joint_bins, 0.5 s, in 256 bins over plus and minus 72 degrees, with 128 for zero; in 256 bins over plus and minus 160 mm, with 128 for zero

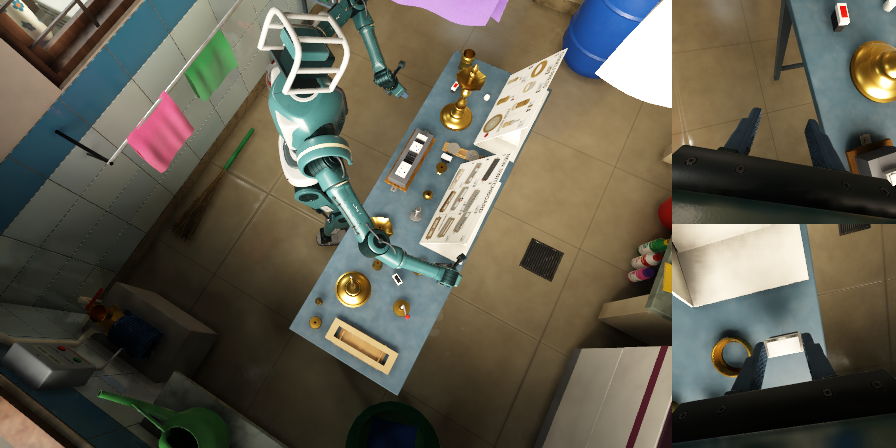R joints 48 67 -70 45 -70 62 -83, 433 -595 827, 17 21 -96, 77 -64 0, 44. L joints 84 46 -123 116 -146 70 116, 450 244 872, 48 22 -85, 41 -91 0, 56. Torso joints 469. Base. Camera 54 -836 2437, 0 31 -95, 98 -18 -6

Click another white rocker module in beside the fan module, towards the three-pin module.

130 164 132 176 128 134 147 89 128 128 128 128 128 128 128 130 128 128 128 128
